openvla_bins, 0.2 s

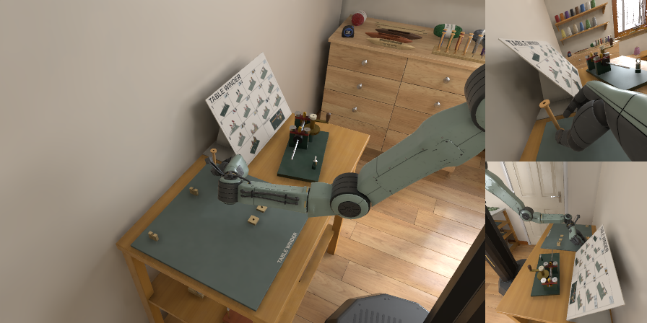R -81 19 1371, -54 5 84, 72 -49 49, 17, tips 19 31 149, 20 81 150, 8 52 90, -13 49 80. Base. Camera 976, -2 -75 -66

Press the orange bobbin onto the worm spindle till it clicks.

121 127 138 128 128 128 37 128 128 128 128 128 128 128 128 128 128 128 128 128 128 128
